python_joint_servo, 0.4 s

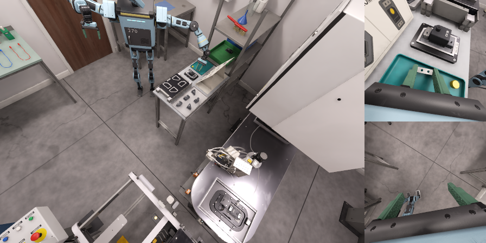R joints 54 108 -21 139 -74 82 41, 279 -394 314, 28 0 -96, -1 -100 0, 110. L joints 62 91 -104 59 2 55 -118, 294 694 24, 58 -39 -72, -57 -82 -1, 37. Torso joints 505. Base. Camera 1675 254 1337, -45 14 -88, 5 99 14
right.servo_j([0.945, 1.892, -0.373, 2.434, -1.296, 1.434, 0.718])
right.gripper.move(0.110)
left.servo_j([1.074, 1.590, -1.813, 1.025, 0.030, 0.968, -2.066])
left.gripper.move(0.037)
torso.move(0.505)
base.move(0.000, 0.000, 0.000)

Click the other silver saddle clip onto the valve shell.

right.servo_j([0.944, 1.891, -0.373, 2.433, -1.297, 1.435, 0.718])
left.servo_j([1.097, 1.808, -1.645, 1.365, -0.176, 0.748, -1.756])
left.gripper.move(0.000)
